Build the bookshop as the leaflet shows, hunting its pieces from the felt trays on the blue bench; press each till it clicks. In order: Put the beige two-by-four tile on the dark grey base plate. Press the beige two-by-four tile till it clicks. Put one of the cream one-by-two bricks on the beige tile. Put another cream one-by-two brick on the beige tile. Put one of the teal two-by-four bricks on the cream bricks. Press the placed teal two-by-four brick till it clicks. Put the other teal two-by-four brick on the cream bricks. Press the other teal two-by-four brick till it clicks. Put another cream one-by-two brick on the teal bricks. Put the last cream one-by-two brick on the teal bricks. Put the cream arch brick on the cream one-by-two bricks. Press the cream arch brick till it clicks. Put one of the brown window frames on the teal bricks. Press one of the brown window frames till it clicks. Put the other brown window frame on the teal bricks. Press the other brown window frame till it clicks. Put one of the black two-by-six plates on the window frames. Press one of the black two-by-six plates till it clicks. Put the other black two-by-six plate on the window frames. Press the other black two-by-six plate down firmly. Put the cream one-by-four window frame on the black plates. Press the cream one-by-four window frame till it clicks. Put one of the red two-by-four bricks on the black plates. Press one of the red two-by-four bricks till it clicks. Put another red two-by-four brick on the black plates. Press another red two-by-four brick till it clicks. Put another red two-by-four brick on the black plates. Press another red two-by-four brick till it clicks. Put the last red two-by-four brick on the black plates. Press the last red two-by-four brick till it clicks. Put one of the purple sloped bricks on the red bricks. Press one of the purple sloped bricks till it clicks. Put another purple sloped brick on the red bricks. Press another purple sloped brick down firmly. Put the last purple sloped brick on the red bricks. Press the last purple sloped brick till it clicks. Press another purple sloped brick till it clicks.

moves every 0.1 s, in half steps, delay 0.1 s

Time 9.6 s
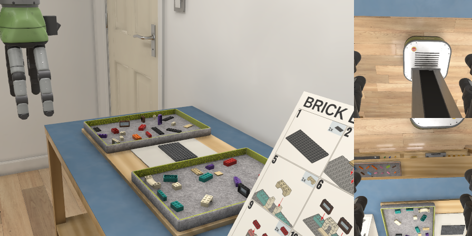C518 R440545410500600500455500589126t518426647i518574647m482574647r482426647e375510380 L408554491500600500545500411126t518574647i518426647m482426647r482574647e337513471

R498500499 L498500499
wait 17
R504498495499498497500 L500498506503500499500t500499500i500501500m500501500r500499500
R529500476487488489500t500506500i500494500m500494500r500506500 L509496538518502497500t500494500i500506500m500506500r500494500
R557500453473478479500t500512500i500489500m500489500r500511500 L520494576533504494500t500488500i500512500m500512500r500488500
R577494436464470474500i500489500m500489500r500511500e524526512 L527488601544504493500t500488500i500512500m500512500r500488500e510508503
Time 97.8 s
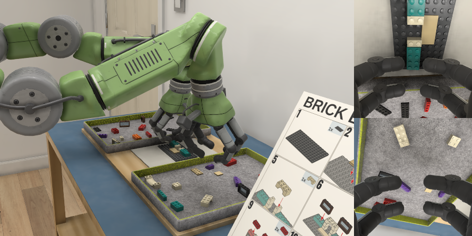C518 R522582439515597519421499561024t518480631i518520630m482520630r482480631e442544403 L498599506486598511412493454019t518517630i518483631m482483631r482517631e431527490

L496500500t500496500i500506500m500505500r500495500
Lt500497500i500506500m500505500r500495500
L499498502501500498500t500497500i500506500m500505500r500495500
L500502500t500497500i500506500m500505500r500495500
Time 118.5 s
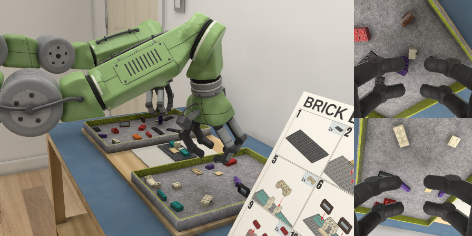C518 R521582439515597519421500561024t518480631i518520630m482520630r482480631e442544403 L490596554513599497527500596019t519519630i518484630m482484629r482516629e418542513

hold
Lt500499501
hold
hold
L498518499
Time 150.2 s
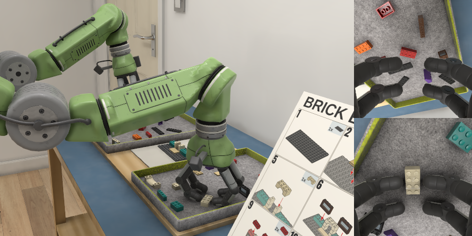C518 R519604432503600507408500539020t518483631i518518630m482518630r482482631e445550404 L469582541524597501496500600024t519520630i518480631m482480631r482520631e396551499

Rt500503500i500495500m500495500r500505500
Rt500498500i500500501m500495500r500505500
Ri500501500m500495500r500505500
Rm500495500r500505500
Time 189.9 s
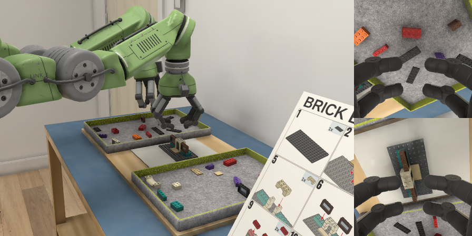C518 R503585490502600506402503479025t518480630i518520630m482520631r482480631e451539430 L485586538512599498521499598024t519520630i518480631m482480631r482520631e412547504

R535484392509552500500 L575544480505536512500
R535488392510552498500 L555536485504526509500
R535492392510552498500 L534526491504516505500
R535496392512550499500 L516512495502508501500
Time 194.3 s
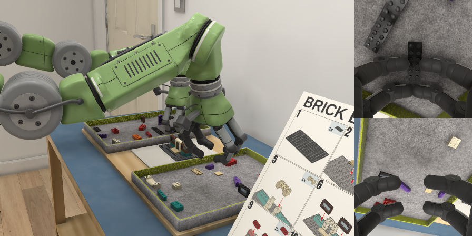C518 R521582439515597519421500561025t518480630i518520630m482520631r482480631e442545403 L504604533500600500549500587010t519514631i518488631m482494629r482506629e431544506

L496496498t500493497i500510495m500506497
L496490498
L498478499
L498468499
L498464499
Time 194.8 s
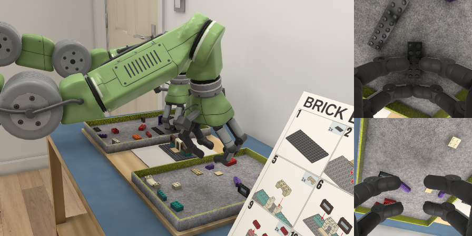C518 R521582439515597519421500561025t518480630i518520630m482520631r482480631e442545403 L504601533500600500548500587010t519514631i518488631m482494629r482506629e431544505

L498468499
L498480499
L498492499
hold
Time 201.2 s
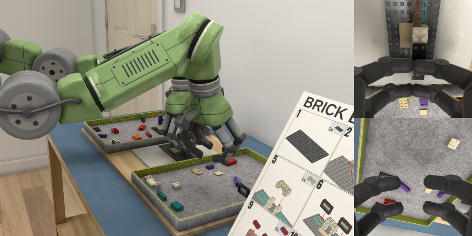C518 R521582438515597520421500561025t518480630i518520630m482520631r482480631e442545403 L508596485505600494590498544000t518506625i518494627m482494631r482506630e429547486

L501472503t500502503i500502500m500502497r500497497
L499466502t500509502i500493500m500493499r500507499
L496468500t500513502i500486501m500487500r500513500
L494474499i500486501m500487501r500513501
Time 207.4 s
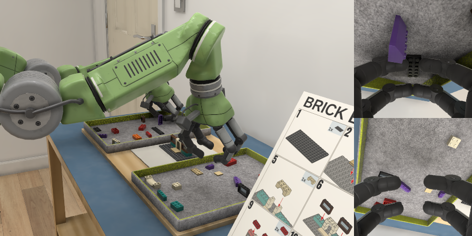C518 R521582439515597519421500561025t518480630i518520630m482520631r482480631e442545403 L495601566528587540418500557010t518513630i518487630m482494630r482507630e410557504

L500484500i500505498r500498499
L500472500t500497499m500502499
L498466499
L498464499
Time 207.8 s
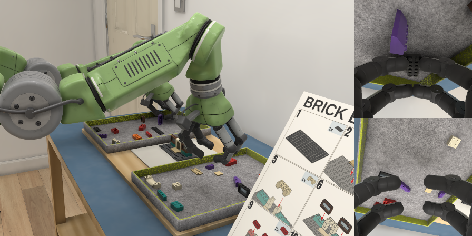C518 R521582439515597519421500561025t518480630i518520630m482520631r482480631e442545403 L495599566528587540418500557010t518513631i518487631m482494630r482507630e411556504

L498474499
L498484499
Le506510505
hold
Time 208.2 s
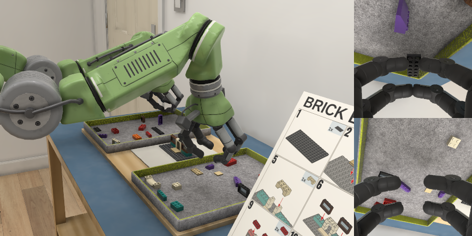C518 R521582439515597519421500561025t518480630i518520630m482520631r482480631e442545403 L495594566528587540418500558010t518513631i518487631m482494630r482507630e411554504

hold
hold
L500490482500514500500
L503480463500534500500
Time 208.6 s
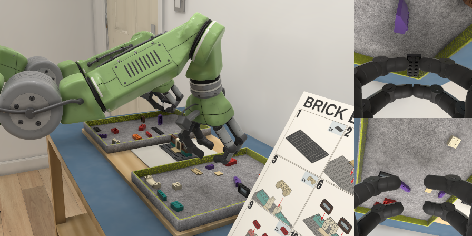C518 R521582439515597519421500561025t518480630i518520630m482520631r482480631e442545403 L495594566528587540418500557010t518513631i518487631m482494630r482507630e411555504

L504472439500556500500
L505468424500572500500t500496498
L508470414500582500500i500506497m500503498r500497498
L510474411500586500500t500495497i500507496m500504497r500496497
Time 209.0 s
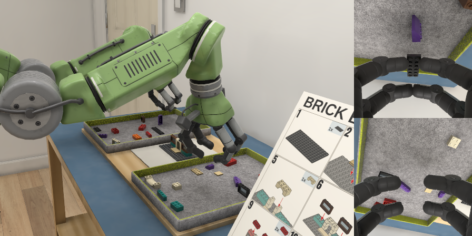C518 R521582439515597519421500561025t518480630i518520630m482520631r482480631e442545403 L496589554540587528443500582010t518513631i518487631m482494630r482507630e406557501

L509480408500588500500i500508496m500505497r500495497
L511486409500588500500t500494496i500509495m500506497r500494497
L509494408500588500500i500510495m500506497
L508500410497586501500
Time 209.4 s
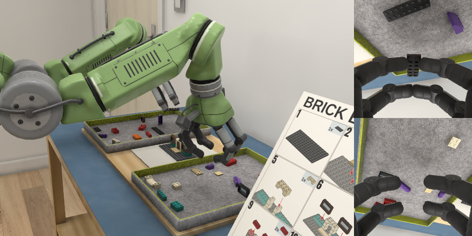C518 R521582439515597519421500561025t518480630i518520630m482520631r482480631e442545403 L499585535549587501500499600010t518513631i518487631m482494629r482506629e404556500

L508506410497586501500
L511512409500586500500
L510518411500586500500
L507522416499580502500
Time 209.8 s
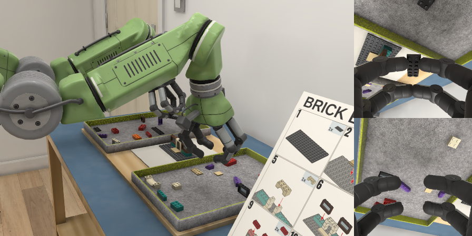C518 R521582439515597519421500561025t518480630i518520630m482520631r482480631e442545403 L501586516541588474556498583010t518513631i518487631m482494629r482506629e409554500

L504518435497562501500
L503516454498542499500
L501508476500522500500i500509495m500505497r500495497
L498502490500508500500t500496498i500506497m500502499r500498499
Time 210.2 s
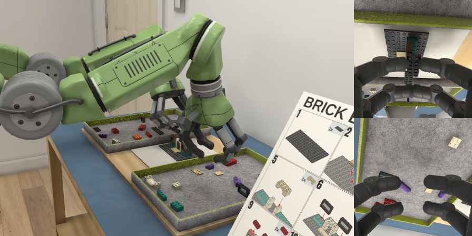C518 R521582439515597519421500561025t518480630i518520630m482520631r482480631e442545403 L502590502525588458587499549010t518513631i518487631m482494629r482506629e416552500

Lt500497498i500505497
hold
Lm500502499r500498499
hold
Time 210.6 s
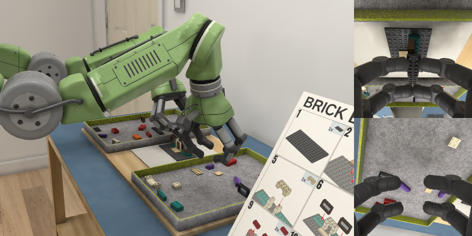C518 R521582439515597519421500561025t518480630i518520630m482520631r482480631e442545403 L502591501523588457589499546010t518513631i518487631m482494630r482506629e417552500

L499498502
hold
L497498501
hold
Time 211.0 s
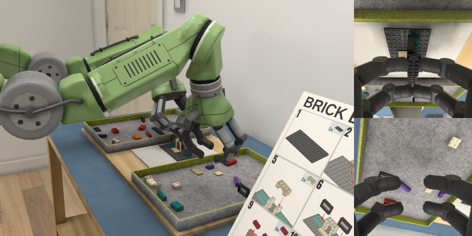C518 R521582439515597519421500561025t518480630i518520630m482520631r482480631e442545403 L502591501523588457589499546010t518513631i518487631m482494630r482507629e417551500

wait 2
L500508496
L501516494
L499514493
hold
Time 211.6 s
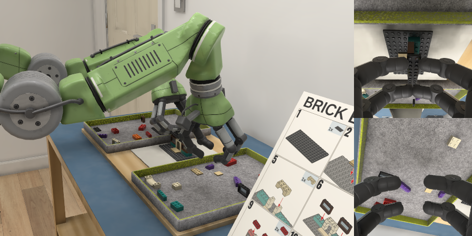C518 R521582439515597519421500561025t518480630i518520630m482520631r482480631e442545403 L502593500523588457589499546010t518513631i518487631m482494630r482507629e417552500

L498500499
L501500498
hold
L498500499
hold
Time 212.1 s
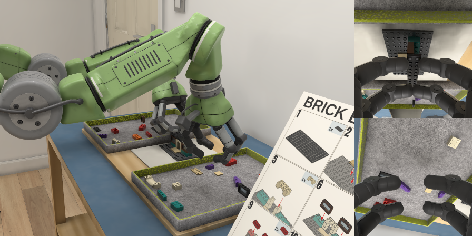C518 R521582439515597519421500561025t518480630i518520630m482520631r482480631e442545403 L502593500523588458589499546010t518513631i518487631m482494630r482507629e417552500

Le500512500
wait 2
Lt500496498m500503499r500497499
Li500505498m500502499r500498499
hold
L497502501
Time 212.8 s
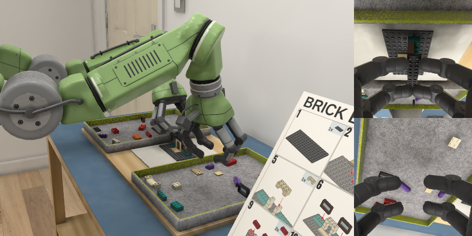C518 R521582439515597519421500561025t518480630i518520630m482520631r482480631e442545403 L502593500523588458589499546010t518513631i518487631m482494630r482507630e417553500

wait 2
L498498499t500497498i500504498
Lt500499500i500501500m500501500r500499500
Lt500501500i500499500m500499500r500501500
L497498501501500498500t500502500m500498500
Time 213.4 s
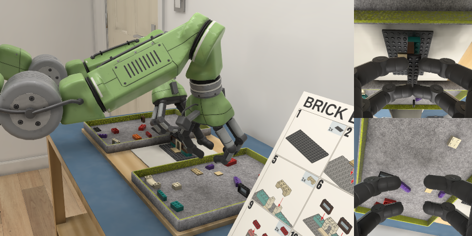C518 R521582439515597519421500561025t518480630i518520630m482520631r482480631e442545403 L502593500523588458589499546010t518513631i518487631m482493630r482507630e417553500

Lt500503500i500497500m500498500r500502500
Lt500504500i500496500m500495500r500506500
L498498499i500495500m500491500r500509500
Li500498500r500508501
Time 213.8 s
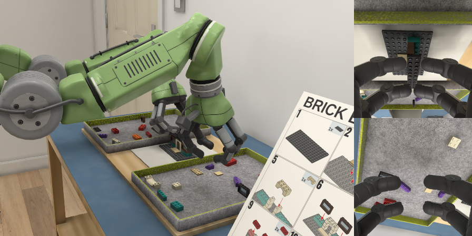C518 R521582439515597519421500561025t518480630i518520630m482520631r482480631e442545403 L502593500523588458589498546017t518517631i518484631m482490630r482510630e417553500

Li500499500
hold
L498498499
L498492499r500501500
L498486499502500501500t500496500i500503500m500502501r500497500
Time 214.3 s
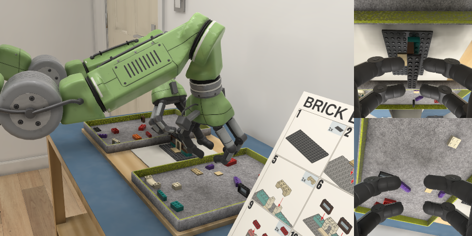C518 R521582439515597519421500561025t518480630i518520630m482520631r482480631e442545403 L502593500523588458589498546019t518518631i518483631m482483630r482517631e417553499

L501488494511500505500t500494500i500505500m500504501r500495500
L503496486519500512500i500505500m500505500
L505502478529502517500t500496500i500505500m500505500r500495500
L506504476535502520500t500497500i500505500m500505500r500495500
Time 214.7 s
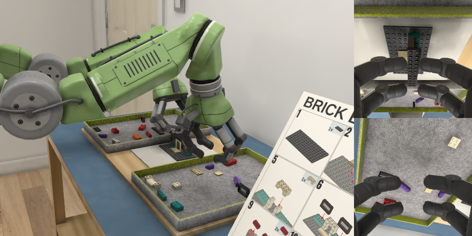C518 R521582439515597519421500561025t518480630i518520630m482520631r482480631e442545403 L503592499520591464589499546011t518513631i518486631m482486631r482513631e418552498

L505504478532500516500t500497500i500505500m500505500r500495500
L504504484525500513500t500496500i500505500m500505500r500495500
L500512491514500507500t500496500i500505500m500505500r500495500
L497520496t500496500i500504500m500504500
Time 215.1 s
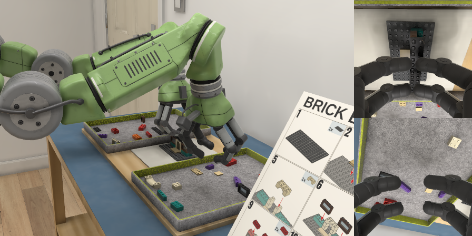C518 R521582438515597519421500561025t518480630i518520630m482520631r482480631e442545403 L504593495508598484589500546002t518509631i518492631m482492631r482508631e424548492

L494532499t500500499i500501499m500502499r500498499
L490544497t500499499i500504498m500504497r500496497
L488544496t500498499i500505498m500506496r500494496
L490536497m500506496r500493496
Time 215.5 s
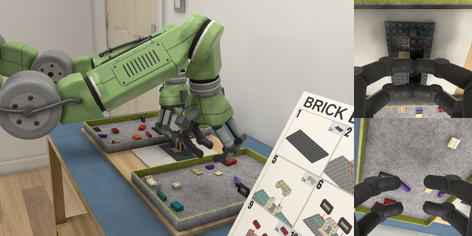C518 R521582438515597519421500561025t518480630i518520630m482520631r482480631e442545403 L504595495509599487589498546000t518508628i518494627m482493631r482506631e424549491

L496512500t500497502i500505501m500506496
L497486501t500497502r500494496
L499474502t500501503i500500502m500502498r500499498
L497466501t500508502i500491501m500493499r500508499
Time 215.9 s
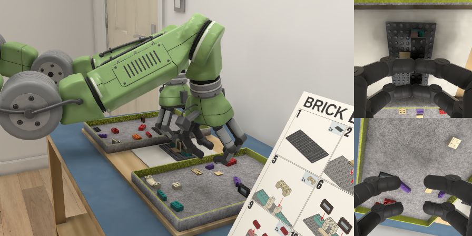C518 R521583439515597519421500561025t518480630i518520630m482520631r482480631e442545403 L504595495507599488589499545000t518507629i518495628m482494630r482505630e425549491

L496466500t500512501i500486501m500487500r500514500
L496472500t500511501i500486501m500487501r500513501
L497482501
hold
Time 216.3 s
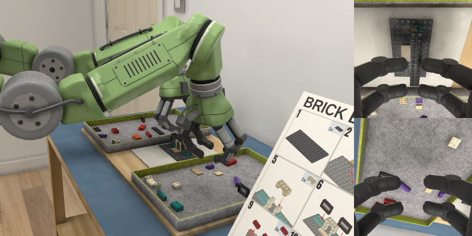C518 R521582439515597519421500561025t518480630i518520630m482520631r482480631e442545403 L504589495507599486589500546018t518518631i518484630m482484630r482516630e425546492

hold
L498498499
hold
hold
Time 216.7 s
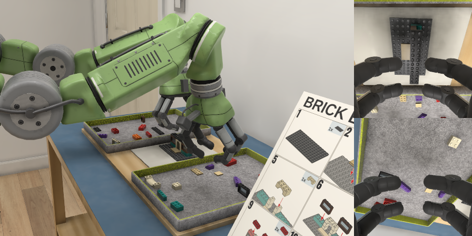C518 R521582439515597519421500561025t518480630i518520630m482520631r482480631e442545403 L504588495507599486589500546024t518520631i518480630m482480631r482520631e425545492

hold
hold
L499510497t500494500i500505500m500505500r500495500
L500520496
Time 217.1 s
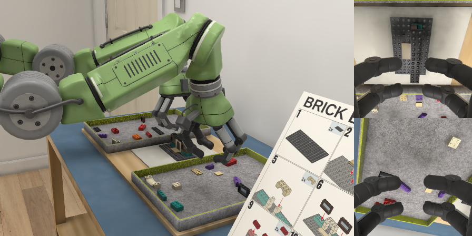C518 R521582439515597519421500561025t518480630i518520630m482520631r482480631e442545403 L504588495507599486589500546024t518520631i518480630m482480631r482520631e425545492

L501526494m500505500r500495500
L501522494t500497500i500505500m500505500r500495500
Lt500497500i500505500m500505500r500495500
Li500505500m500505500r500495500
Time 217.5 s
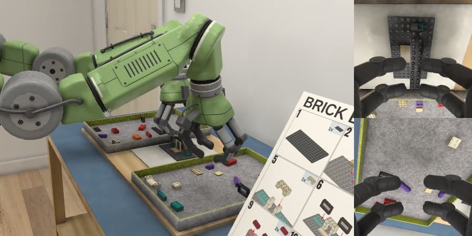C518 R521582439515597519421500561025t518480630i518520630m482520631r482480631e442545403 L504592494507599486589500545013t518514631i518485630m482485631r482514631e425547491

Lt500497500i500505500m500505500r500495500
L497502501t500496500i500505500m500505500r500495500
L496510500t500496500i500505500m500505500r500495500
L496518500t500496500i500505500m500505500r500495500
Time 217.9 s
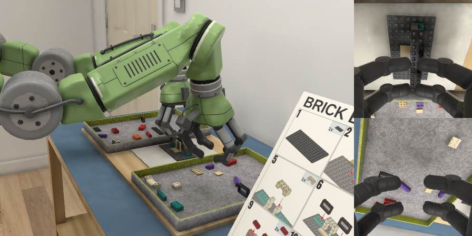C518 R521582439515597519421500561025t518480630i518520630m482520631r482480631e442545403 L504593493507599486589500545004t518511631i518491631m482491631r482509631e425548491

L495530497t500495500
L493542496i500501500
L491544495499502502500t500501500i500503499m500503497r500497497
R504502502 L492536498t500501501i500505499m500506496r500494496
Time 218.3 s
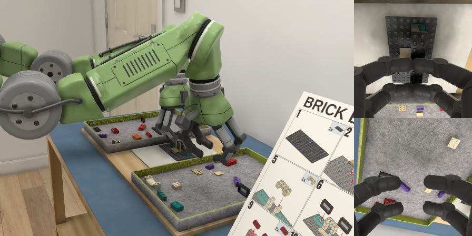C518 R521582438515597520421500561025t518480630i518520630m482520631r482480631e442545403 L504595493509599487589498546000t518505628i518493629m482493632r482506632e424549491

L496512500i500506499m500507495r500493495
L499486502t500500503
L501472503t500503503i500501501m500502498r500498498
L499464502t500509503i500492502m500493500r500507500
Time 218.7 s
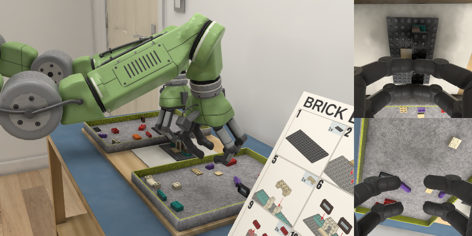C518 R522583438515597519421500561025t518480630i518520630m482520631r482480631e442545403 L504595493507599487589499545000t518506628i518494629m482494630r482506630e425549491

L496466500t500512501i500486501m500487500r500513500
L494474499t500511501m500487500r500513500
L498482499t500506500
L500490500
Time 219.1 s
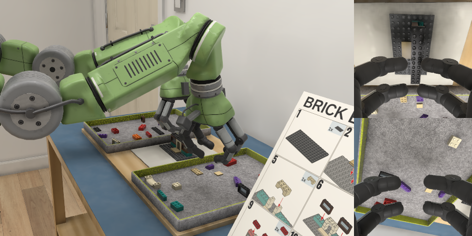C518 R521582439515597519421500561025t518480630i518520630m482520631r482480631e442545403 L504589493507599486589499545018t518518630i518484630m482484630r482516630e425546491

hold
hold
hold
L496498500
